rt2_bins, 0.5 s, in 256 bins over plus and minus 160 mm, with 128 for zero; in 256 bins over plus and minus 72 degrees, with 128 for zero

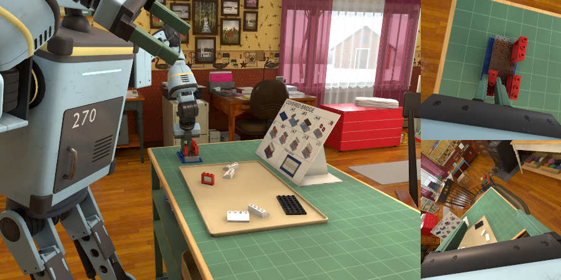R 457 -255 511, 74 40 -54, 20 -90 -39, 110. L 125 586 62, -22 36 -91, 85 53 0, 15. Base. Camera 692 -797 501, -30 92 -26, 95 31 0

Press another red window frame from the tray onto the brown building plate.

0 128 128 128 128 128 128 0 128 128 120 127 127 128 255 128 128 128
